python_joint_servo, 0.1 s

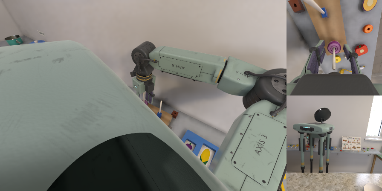R joints -6 107 -87 109 -72 87 21, 437 411 95, 0 0 -100, -100 -9 0, 56. Torso joints 618. Base. Camera 202 68 551, 40 59 -70, 83 -56 0
arm.servo_j([-0.106, 1.874, -1.511, 1.910, -1.263, 1.522, 0.360])
arm.gripper.move(0.056)
torso.move(0.618)
base.move(0.000, 0.000, 0.000)

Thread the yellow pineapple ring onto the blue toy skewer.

arm.servo_j([-0.105, 1.881, -1.501, 1.905, -1.253, 1.530, 0.357])
